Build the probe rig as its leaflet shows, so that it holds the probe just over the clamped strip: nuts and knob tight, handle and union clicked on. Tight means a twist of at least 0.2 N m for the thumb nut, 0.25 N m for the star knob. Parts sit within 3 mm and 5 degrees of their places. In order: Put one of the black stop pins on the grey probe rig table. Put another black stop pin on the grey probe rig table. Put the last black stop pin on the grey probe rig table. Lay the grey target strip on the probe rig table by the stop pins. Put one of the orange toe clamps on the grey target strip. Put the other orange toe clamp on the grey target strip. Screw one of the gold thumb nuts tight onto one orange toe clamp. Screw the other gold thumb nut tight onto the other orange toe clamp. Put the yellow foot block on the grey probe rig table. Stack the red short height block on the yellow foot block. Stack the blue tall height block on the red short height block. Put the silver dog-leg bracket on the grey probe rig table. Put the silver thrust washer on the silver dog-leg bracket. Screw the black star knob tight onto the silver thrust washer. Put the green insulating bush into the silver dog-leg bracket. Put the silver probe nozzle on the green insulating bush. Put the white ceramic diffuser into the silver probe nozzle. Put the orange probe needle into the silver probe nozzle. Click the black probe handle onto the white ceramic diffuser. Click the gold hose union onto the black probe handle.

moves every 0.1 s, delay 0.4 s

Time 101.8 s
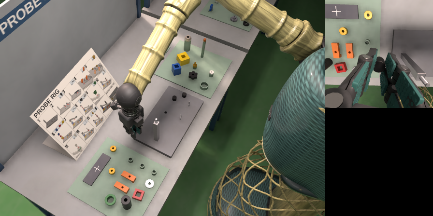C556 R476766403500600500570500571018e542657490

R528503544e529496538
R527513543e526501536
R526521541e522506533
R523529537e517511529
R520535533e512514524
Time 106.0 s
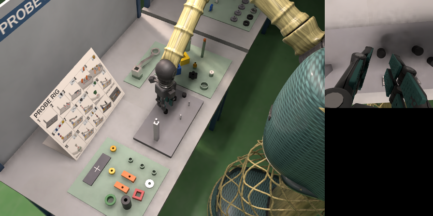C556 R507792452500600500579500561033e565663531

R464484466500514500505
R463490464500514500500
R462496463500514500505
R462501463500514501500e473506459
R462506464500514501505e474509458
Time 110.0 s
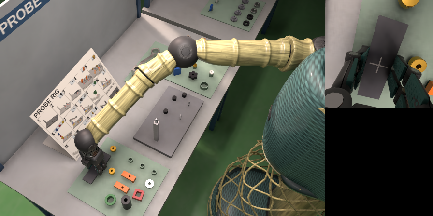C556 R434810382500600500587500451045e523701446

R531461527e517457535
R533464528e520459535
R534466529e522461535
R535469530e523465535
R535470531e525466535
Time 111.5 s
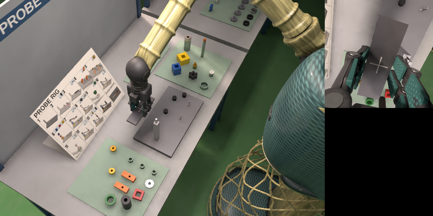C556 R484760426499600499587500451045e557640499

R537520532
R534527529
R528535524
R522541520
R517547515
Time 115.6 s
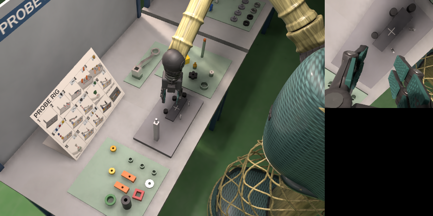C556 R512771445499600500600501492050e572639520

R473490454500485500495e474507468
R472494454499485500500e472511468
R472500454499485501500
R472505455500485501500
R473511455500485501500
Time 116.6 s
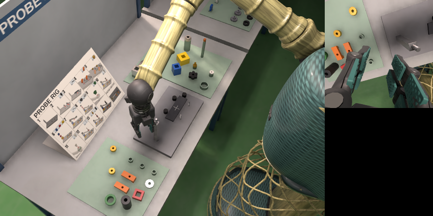C556 R484762397501600500588499547042e546649489

R484544474499485501500e482537475
R486548480499485502500
R490550486500485501500
R494550490500486501500
R497544495500489501500
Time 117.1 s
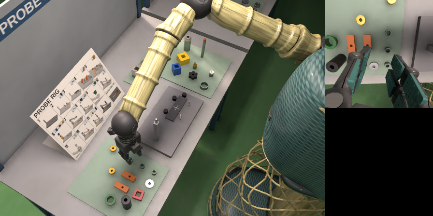C556 R472779378502600501571498571039e532667470

R499534499500492501500
R500521501
R501510501500498501500
hold
hold
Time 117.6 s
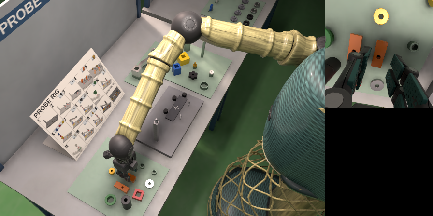C556 R468803371502600501552498586039e525688461

hold
R500505499499500500500e500500498
R501510499e499503497
R501512499e499506498
R501511500e499507499
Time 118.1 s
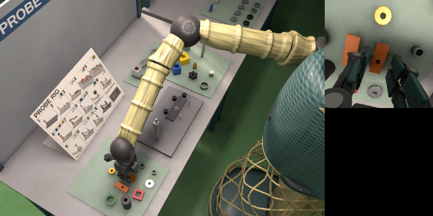C556 R468807372501600501549499587039e525691461

R501507500
hold
hold
R500500499500500501471
R500500500
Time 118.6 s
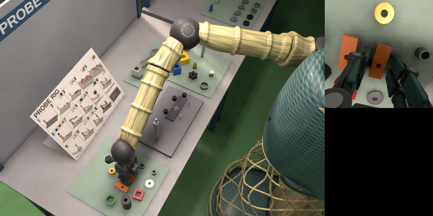C556 R469812372501600500549499587039e524693459

R500500500500500500500
hold
R500491500
R501477500
R502462502
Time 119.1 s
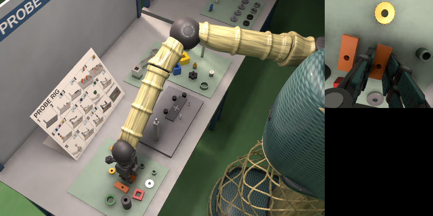C556 R469813371500600500549500587024e524693459

R503451504
R505445508
R508445512e512463518
R512448516e515462523
R516450521e516465526
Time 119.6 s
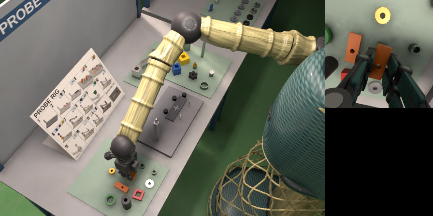C556 R469801372500600500549500587024e525688461

R520454526e519467531
R523460532e521469534
R527467536e523473539
R530473540e525476542
R532480543e527480543
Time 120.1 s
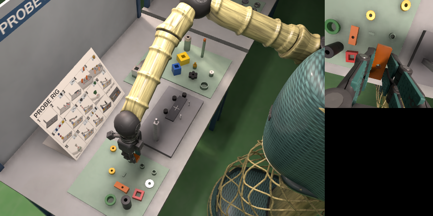C556 R476771382500600500549500587024e535665476

R532486544e528484543
R533493545e528488543
R534498546e529491542
R534503546e530494541
R533508545
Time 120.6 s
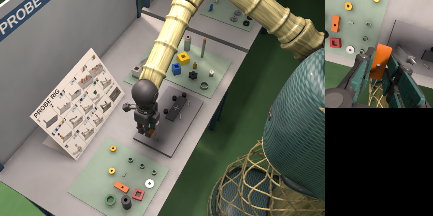C556 R490759401500600500549501587024e545654494

R532512545
R532515545
R532518543
R531520541
R530524540
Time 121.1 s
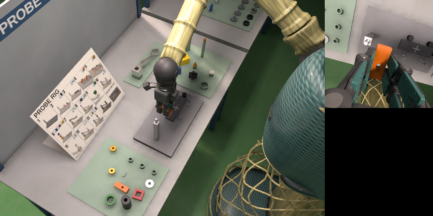C556 R507760425500600500549500587024e561650517

R529528538
R527532536
R525535534
R522539529
R517542523
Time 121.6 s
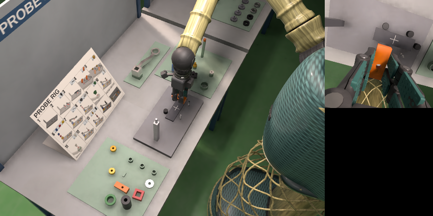C556 R524771448500600500549500587024e577654537

R511540515
R505532506501500500500
R501520501
R500508499
hold
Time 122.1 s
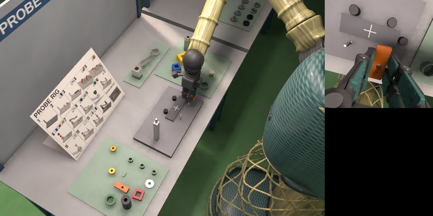C556 R535792463501600500549500587024e585665549

hold
hold
R500503500
R500507500500501500500
R501512500
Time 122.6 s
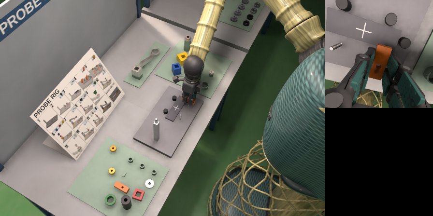C556 R536800464501600501549499587024e582670549

R500515500
R500517499
R500515499
R501509500
hold
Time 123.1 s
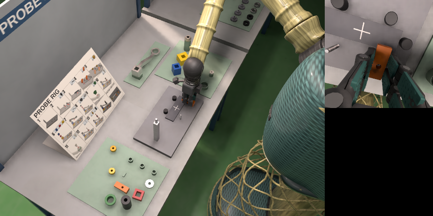C556 R536804464501600501550499587024e581672549

hold
hold
R499500499500500500513
hold
hold
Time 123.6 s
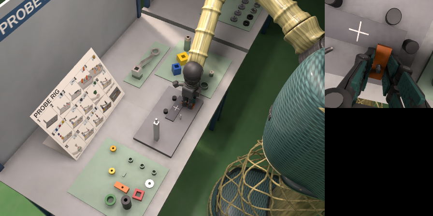C556 R536809465500600500550499587024e578675548

hold
R500497500
R500485500
R500471498
R498459495e515477501
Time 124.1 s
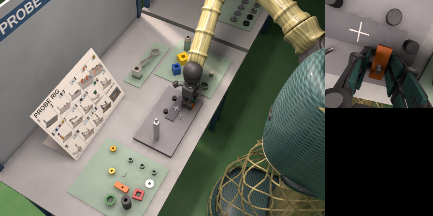C556 R536809464500600500550499587037e578675548

R494452491e514475499
R489451485
R486453480
R482456474
R479460470
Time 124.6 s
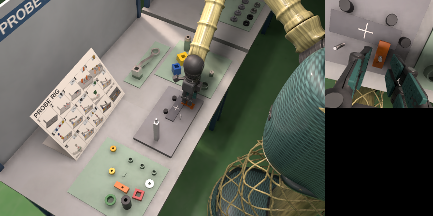C556 R535793463500600500550500587037e584666549

R476466467
R473469464
R472474461
R472478460
R471483459
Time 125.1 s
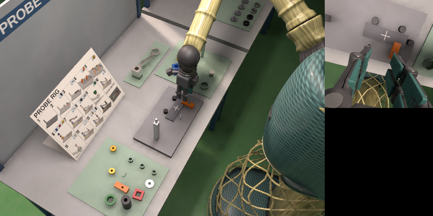C556 R527772451500600501550499587037e582655541

R470486458499500500503
R469490457
R469493457
R469497456
R469499456
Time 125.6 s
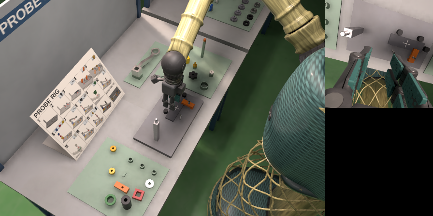C556 R511760429501600501550499587037e568649524

R469503456
R469507457e474510458
R469510457
R469513458
R470517459
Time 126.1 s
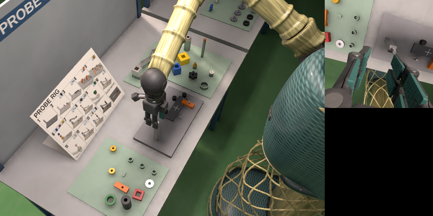C556 R495757406501600500550499587040e552651503

R471522461
R472526462e480524459
R474530464e482526460
R476535468e483531463
R478540472e485533466
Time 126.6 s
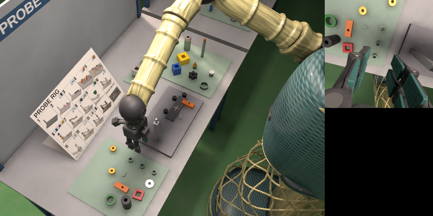C556 R479764383502600500550499587040e538660480

R482544476
R485547481
R490549487
R494547492
R497539497
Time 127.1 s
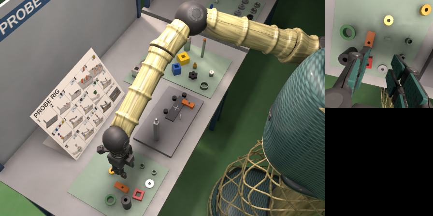C556 R466782365502600500550499587040e528676459

R498528500e498515494
R500515501
R501505501500499501500
R500500501
hold
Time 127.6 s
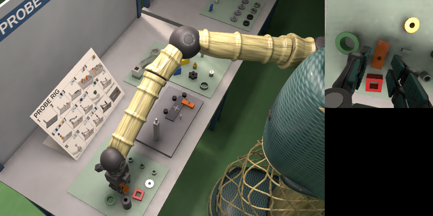C556 R462805359501600500550499587040e524694449

hold
hold
R501505500
R501510500500500499500
R500513500
R500512500
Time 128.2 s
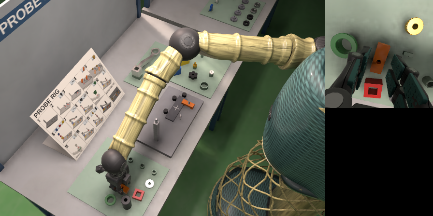C556 R462807359500600500549500587040e523695448

R501507500
hold
hold
R500500500500500500471
R500500500
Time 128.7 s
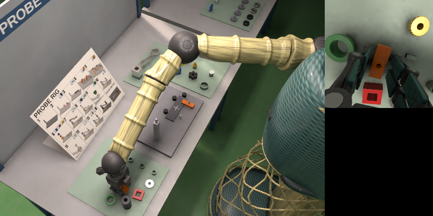C556 R462812359502600500549499587040e523699447

hold
hold
hold
hold
R500491501
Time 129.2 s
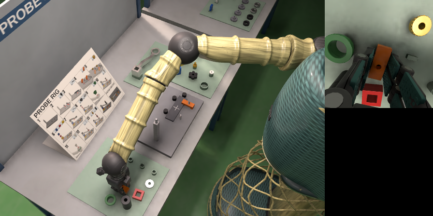C556 R462813359501600500549500587023e523699447

R501476501
R504461505
R508451510e506462515
R513448517e509457523
R518450522
R521456528
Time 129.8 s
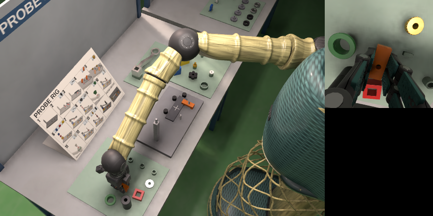C556 R462806360501600500549500587024e523696449

R523459532
R526463535
R528467537
R530471539e523468541
R531474541
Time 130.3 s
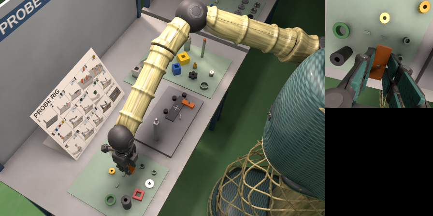C556 R470781371500600500549500587024e528676462

R532478542
R532482543501500500500
R533486544
R534490545
R534496546e530489542
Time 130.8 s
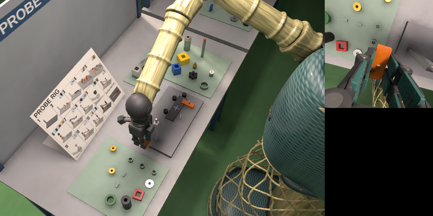C556 R487764394500600499549500587024e542656489

R534501546e531492541
R534507544e530497540
R533513543e528502538
R531521541e524506535
R528530538e519511530
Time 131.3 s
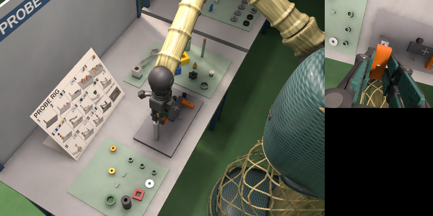C556 R503760415500600500549500587024e555650508

R524538532e511516523
R519545525e503520517
R514548517e494522509
R509549511
R505543506500500500500
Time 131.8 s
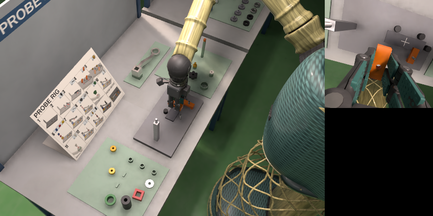C556 R519771437500600500549500587024e569652527

R502534502
R501521500
hold
R500501499
hold
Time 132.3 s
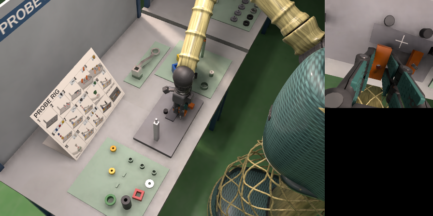C556 R525796445501600500549500587024e565664532

hold
R500503500
R500507500500501500500
R500512500
R500515500
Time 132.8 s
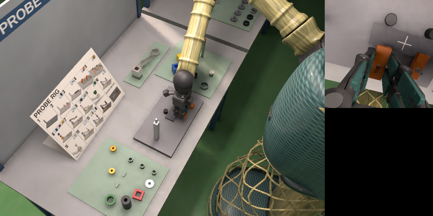C556 R525800445500600500549500587024e563667531

R500517499
R501515499
R501509500
hold
hold
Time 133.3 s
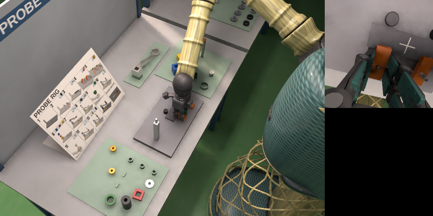C556 R525806445501600500550500587024e561670531

hold
hold
R500500499500500500513
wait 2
R500500500
R500493500
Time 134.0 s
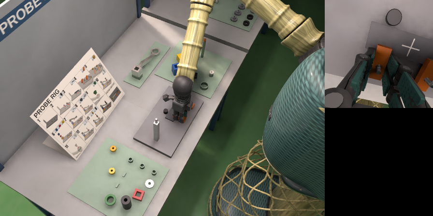C556 R525809445501600500550500587024e559673530

R500479500
R499465499500501500500
R498455498500502500500
R495450497500503500500
R492449496501503500500
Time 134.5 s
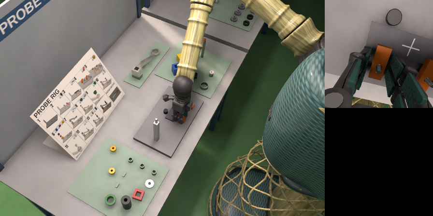C556 R525808445501600500550500587037e560672530

R488449493500503500503
R483451491500503499500
R477455488500503499500
R471460485
R464468481500502500500
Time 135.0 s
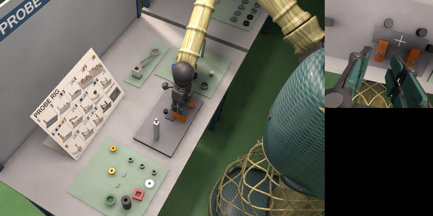C556 R523785444500600500553500585037e568658532

R459477478500503500500
R456487477500503500503
R454496476500503500500
R454505477500503500500
R454512476500503501500
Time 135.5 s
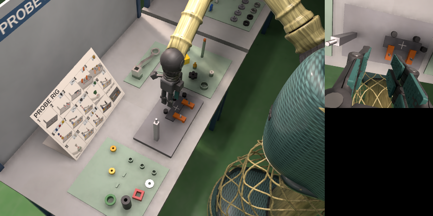C556 R510762437500600500557500582040e569649526

R456518477500503501500
R457522478500503501500
R459527480500503501500
R461531481
R463534481500502501500
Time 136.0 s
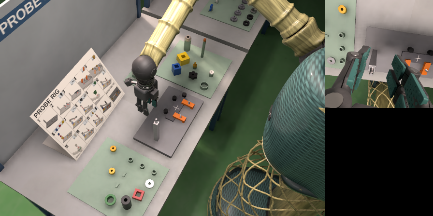C556 R483762423501600500562499578043e551657507

R466536482500503502500
R469539484500503502500
R471542486500503501500e481532472
R476545488500503501500
R481546491500503501500
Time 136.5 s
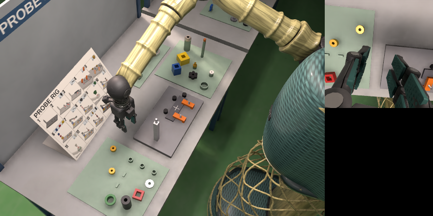C556 R462777412502600500566499576043e536672491

R489541495
R495532498500501502500
R499521500
R500509500
hold
